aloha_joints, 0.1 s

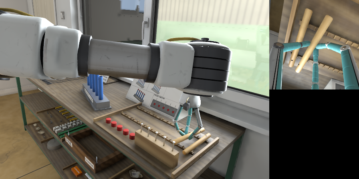R joints 74 80 -86 91 84 -76 -34, 488 -625 48, 1 -4 -100, 70 71 -3, 11, tips 0 -18 198, 5 8 195, -4 8 196. Torso joints 347. Base. Camera -264 -519 509, 93 16 -34, 18 -98 4
[1.292, 1.396, -1.498, 1.582, 1.459, -1.333, -0.587, 0.06, 0.000, -0.018, 0.198, 0.005, 0.008, 0.195, -0.004, 0.008, 0.196, 0.347, 0.000, 0.000, 0.000]

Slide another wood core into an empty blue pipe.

[1.371, 1.292, -1.576, 1.567, 1.360, -1.482, -0.523, 0.05, 0.000, 0.007, 0.189, -0.006, -0.010, 0.189, 0.007, -0.011, 0.189, 0.346, 0.000, 0.000, 0.000]
